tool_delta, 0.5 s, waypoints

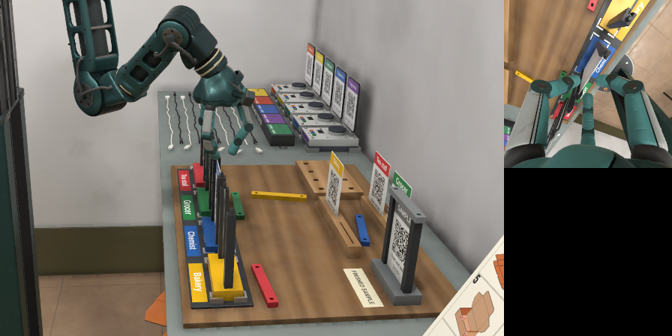R -41 417 1169, 4 100 0, -99 4 -13, 29, tips 0 -23 153, 20 11 152, -20 11 152. Base. Camera 633, 2 36 93, 100 -5 0

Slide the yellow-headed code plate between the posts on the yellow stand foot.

R458408417500500499501t500500500i500500500m500500500 B500500500
